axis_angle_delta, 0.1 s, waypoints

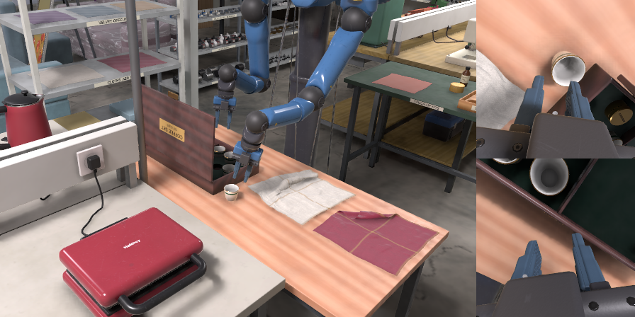R 318 -238 122, 18 0 -98, 40 -91 7, 40. L 640 -5 103, 3 -20 -98, 16 -97 21, 30. Base. Camera 1909 535 927, -80 -35 -48, -42 91 3

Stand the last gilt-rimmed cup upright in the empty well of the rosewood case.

right position: 0.0 0.0 0.0; rotation: -0.38 0.83 -0.42 0.3
left position: 0.1 -0.1 -0.6; rotation: 0.58 -0.45 -0.68 0.6
base: -0.1 0.0 0.0
